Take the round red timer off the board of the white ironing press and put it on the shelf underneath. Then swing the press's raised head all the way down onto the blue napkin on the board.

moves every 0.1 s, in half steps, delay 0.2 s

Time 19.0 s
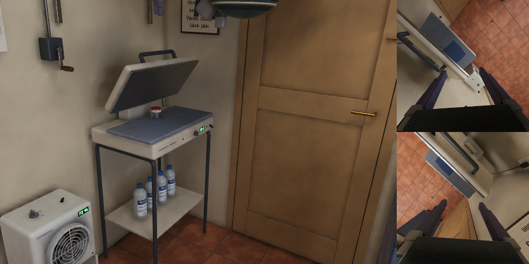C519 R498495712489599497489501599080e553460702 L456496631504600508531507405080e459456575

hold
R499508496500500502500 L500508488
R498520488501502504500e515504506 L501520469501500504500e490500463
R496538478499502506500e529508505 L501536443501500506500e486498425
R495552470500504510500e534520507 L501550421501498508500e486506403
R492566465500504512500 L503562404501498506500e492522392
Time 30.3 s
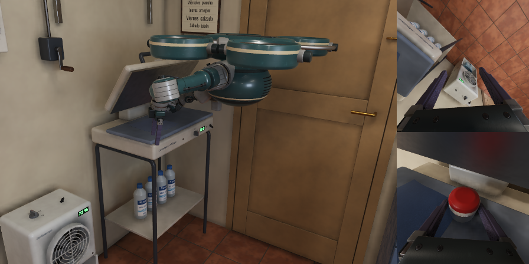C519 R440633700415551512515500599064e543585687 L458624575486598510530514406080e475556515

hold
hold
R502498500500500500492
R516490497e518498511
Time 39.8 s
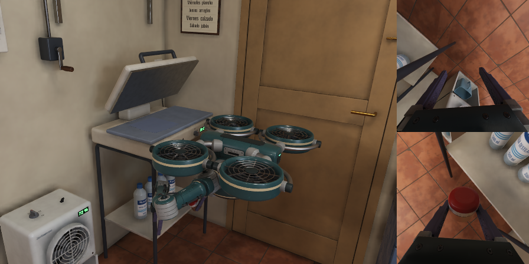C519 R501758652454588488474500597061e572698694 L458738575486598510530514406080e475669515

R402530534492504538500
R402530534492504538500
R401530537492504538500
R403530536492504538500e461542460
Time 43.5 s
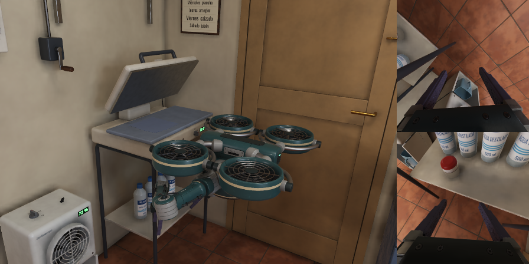C519 R503768674439579498525522594080e595706679 L458738575486598511530514406080e475670515

R566490507486526474500
R558492507488522478500
R543496505489516484500
R527498502494510489500
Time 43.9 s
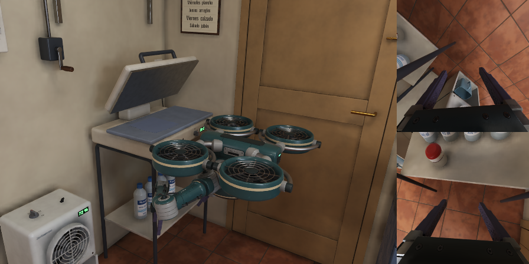C519 R515766676451587500543525587080e598701681 L458738575486598511530514406080e475670515

hold
R502500500500502498500
hold
hold
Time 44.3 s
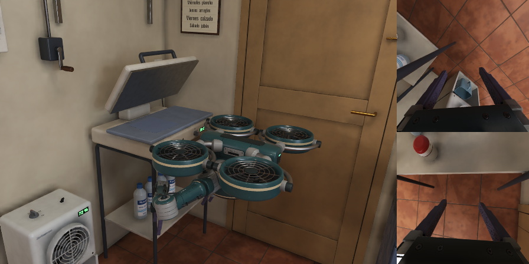C519 R521765676458591499552525582080e600699682 L458738575486598511530514406080e475670515

R500498500 L500498500
R500492500e501488504 L500492500e500492500
R500484500e501480504 L500484500e500484500
R500476500e500472502 L500476500e500474500
R500468500e500466500 L500468500e500466500
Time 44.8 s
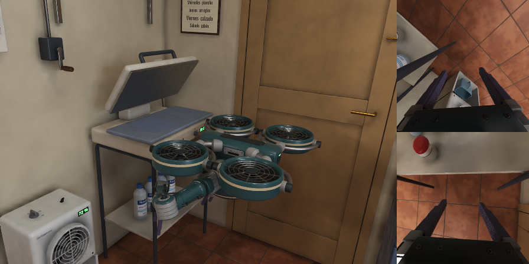C519 R521765676458591499553525581080e600698682 L458737575486598510530514406080e475669514

R500458500e500458500 L500458500e500458500
R500450500e500452500 L500450500e500454500
R500444500e502448502 L500444500e500450500
R500444500e503448504 L500444500e500450500
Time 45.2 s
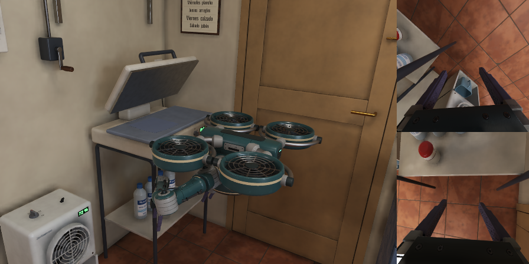C519 R521757676458591499552525581080e600689683 L458730575486598511530514406080e476661514

R500448500e500450502 L500448500e500452500
R500452500e500452500 L500452500e500452500
R500452500e500452500 L500454500e500452500
R500452500e500452500 L500452500e500452500
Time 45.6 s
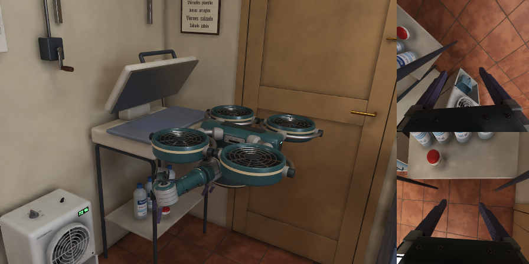C519 R521747676458591499552525581080e600679683 L458719575486598510530514406080e476651514

R500452500e500452500 L500452500e500452500
R500452500e500452500 L500450500e500452500
R500454500e500454500 L500454500e500452500
R500456500e500454500 L500456500e500454500
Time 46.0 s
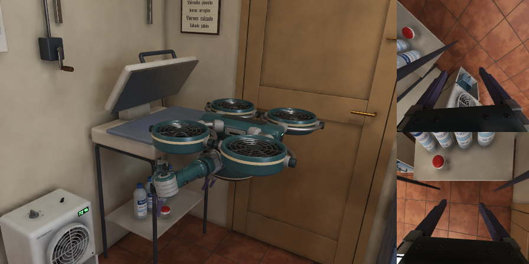C519 R521737676458591499552525581080e600670683 L458710575486598510530514406080e476642514

R500454500e500454500 L500454500e500454500
R500454500e500454500 L500454500e500454500
R500454500e500454500 L500454500e500454500
R500456500e500456500 L500458500e500456500
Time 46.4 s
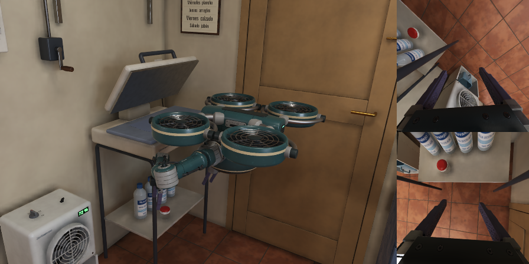C519 R521730676458591499552525581080e600663683 L458702575486598511530514406080e476635514

R500458500e500456500 L500458500e500456500
R500454500e500454500 L500454500e500454500
R500452500e500452500 L500450500e500452500
R500452500e500452500 L500452500e500452500
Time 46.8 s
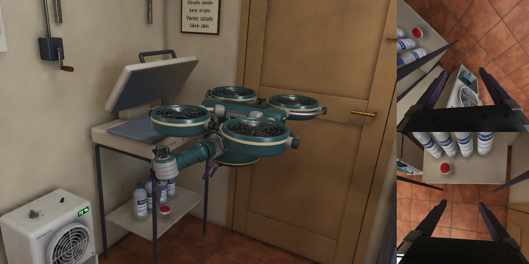C519 R521720676458591499552525581080e600652683 L458692575486598511530514406080e476624514

R500454500e500454500 L500454500e500452500
R500454500e500454500 L500456500e500456500
R500454500e500454500 L500454500e500456500
R500454500e500454500 L500456500e500454500
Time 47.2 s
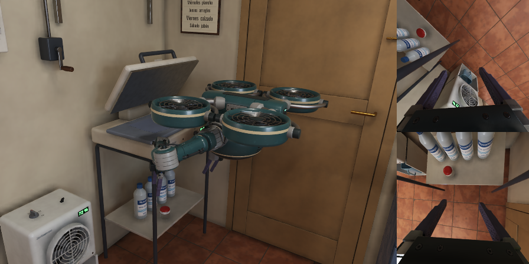C519 R521711676458591499552525581080e600643683 L458683575486598511530514406080e476615514

R500454500e500454500 L500454500e500454500
R500454500e500454500 L500454500e500454500
R500454500e500454498 L500454500e500454500
R500454500e500454498 L500454500e500452500
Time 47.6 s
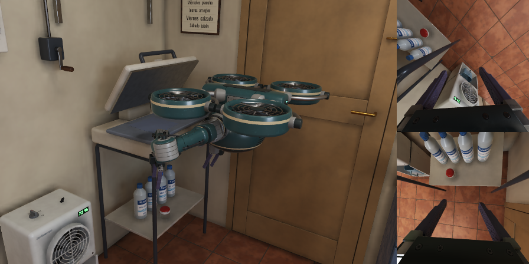C519 R521702676458591499552525581080e600634683 L458674575486598511530514406080e476606514

R500452500e500452500 L500452500e500452500
R500456500e500454500 L500454500e500454500
R500462500e500458498 L500460500e500456500
R500470500e499464494 L500470500e498460502
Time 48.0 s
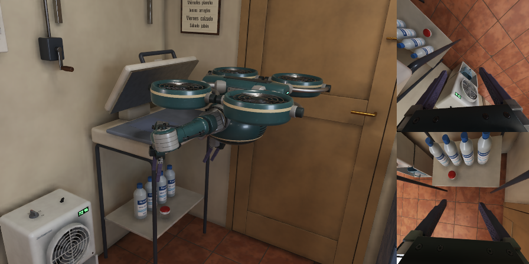C519 R521692676458591499552525581080e600625683 L458665575486598511530514406080e476597514

R498478500e499474496 L500480500e500472500
R500488500 L500488500e500484498
hold
hold
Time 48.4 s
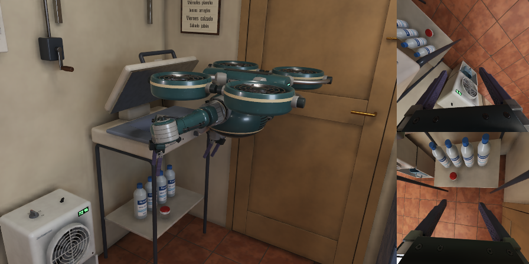C519 R521687676458591499552525581080e600620682 L458660575486598510530514406080e475591515

R500498500
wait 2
R500496500 L500498500
R500492500e500492500 L500492500e500492500
R500484500e500484500 L500484500e500484500
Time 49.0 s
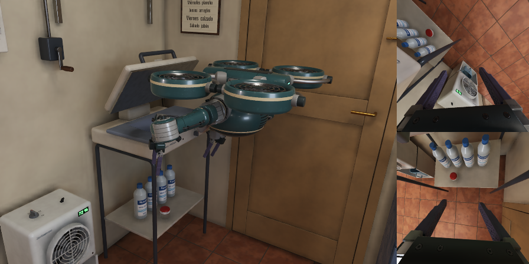C519 R521687676458591499552525581080e600620682 L458659575486598510530514406080e475591515

R500476500e500474500 L500474500e500474500
R500466500e500466500 L500466500e500466500
R500458500e500458500 L500458500e500458500
R500450500e500452502 L500450500e500452500
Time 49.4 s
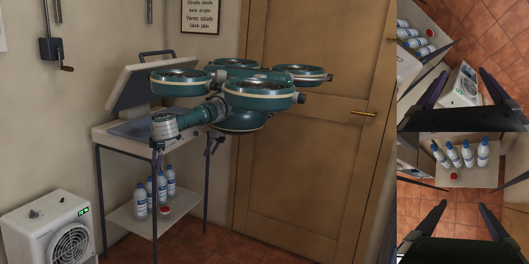C519 R521683676458591499552525581080e600615682 L458656575486598511530514406080e475587515

R500444500e501448504 L500444500e500450500
R500442500e501448504 L500442500e502450498
R500448500e500450502 L500448500e500454500
R500450500e500452500 L500450500e500454500
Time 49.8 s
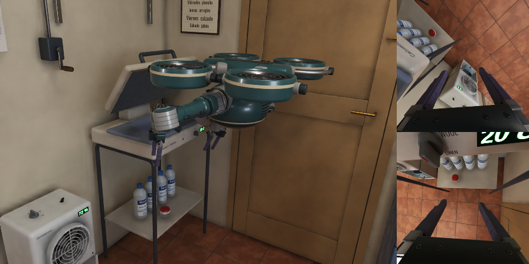C519 R521673676458591499552525581080e600605683 L458646575486598511530514406080e476577514

R500452500e500452500 L500452500e500452500
R500452500e500452500 L500452500e500452500
R500456500e500454500 L500456500e500452500
R500454500e500454500 L500454500e500454500
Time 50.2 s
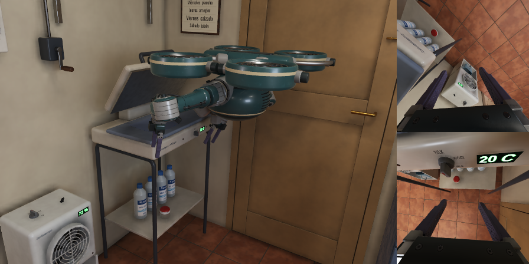C519 R521664676458591499552525581080e600596683 L458636575486598511530514406080e476568514

R500456500e500454500 L500454500e500454500
R500452500e500452500 L500452500e500454500
R500454500e500454500 L500456500e500454500
R498454500e500456500 L500456500e500454500
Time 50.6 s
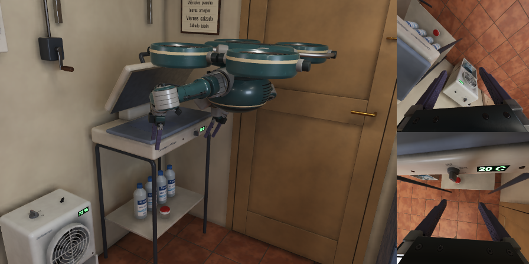C519 R521655676458591499552525581080e600587683 L458627575486598510530514406080e476559514

R500456500e500456498 L500456500e500454500
R500454500e500454500 L500452500e500454500
R500454500e502454500 L500454500e500454500
R500456500e500454500 L500456500e500454500
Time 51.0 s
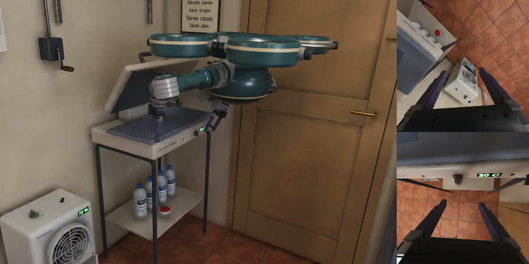C519 R521646676458591499552525581080e600578683 L458618575486598511530514406080e476550514

R500454500e500454500 L500454500e500454500
R500452500e500452500 L500452500e500454500
R500450500e500452500 L500450500e500452500
R500452500e500452500 L500452500e500452500
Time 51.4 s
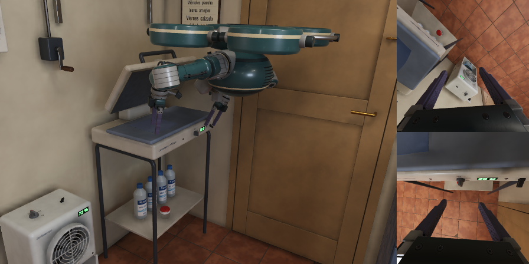C519 R521637676458591499552525581080e600569683 L458609575486598511530514406080e476541514

R500452500e500452500 L500452500e500452500
R500454500e500452500 L500456500e500452500
R500454500e500452500 L500454500e500452500
R500452500e500452500 L500450500e500452500
